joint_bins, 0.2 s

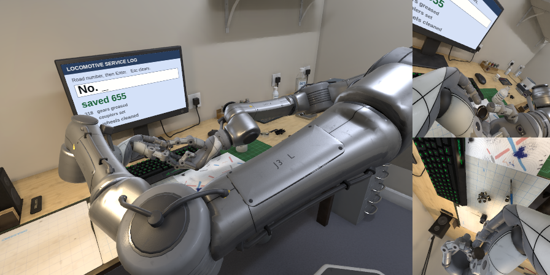R joints 68 -6 -65 68 -147 22 31, 523 449 196, 34 87 35, 7 35 -93, 17, tips 15 29 134, 26 62 136, 7 63 135, -11 46 61. L joints 13 71 -1 82 139 -79 2, 523 453 199, -34 -87 -35, -94 34 6, 20, tips 16 -25 122, 17 -76 123, 7 -47 80, -11 -44 71. Torso joints 675. Camera -21 658 505, 76 -48 -44, -56 -83 -8

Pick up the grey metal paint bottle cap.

126 129 129 130 127 129 128 7 128 128 128 128 129 128 128 128 128 128 128 128 129 128 128 126 128 126 128 48 128 128 128 128 128 128 128 128 128 128 128 128 128
